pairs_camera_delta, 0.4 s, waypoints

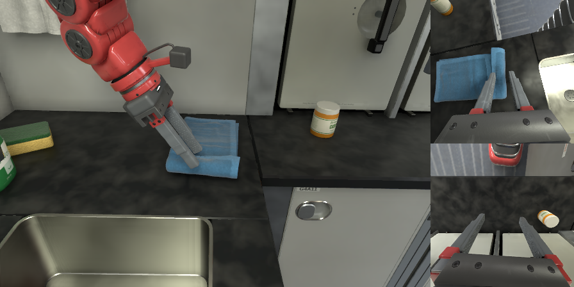R 447 -139 526, -2 85 52, -100 -7 6, 80. L -38 17 491, 51 72 47, -8 59 -80, 30. Camera 324, 3 -85 -53

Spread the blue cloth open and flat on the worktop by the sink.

R: position x=+1 y=+0 z=+0 rotation rx=+0.0 ry=-0.1 rz=+0.0 | L: position x=+7 y=-32 z=-22 rotation rx=-12.6 ry=-11.9 rz=+10.9
